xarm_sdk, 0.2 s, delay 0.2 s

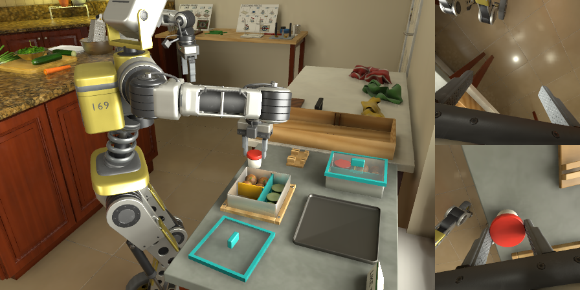R 402 -63 50, 0 0 -100, 74 -67 0, 55. L 274 296 250, 0 0 -100, 0 100 0, 110. Base. Camera -46 -1061 637, 27 85 -45, 95 -32 -4
right.set_servo_cartesian([402.2, -63.0, 50.5, 179.9, -0.1, 47.7])
right.set_gripper_position(423)
left.set_servo_cartesian([273.7, 295.9, 250.1, -180.0, 0.0, 180.0])
left.set_gripper_position(850)
base.move(0.0, 0.0, 0.0)

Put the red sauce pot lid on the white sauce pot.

right.set_servo_cartesian([402.3, -63.0, 54.9, 180.0, -0.1, 47.7])
right.set_gripper_position(345)
left.set_servo_cartesian([273.8, 295.9, 249.7, -180.0, 0.0, 180.0])
base.move(0.1, 0.0, 0.0)
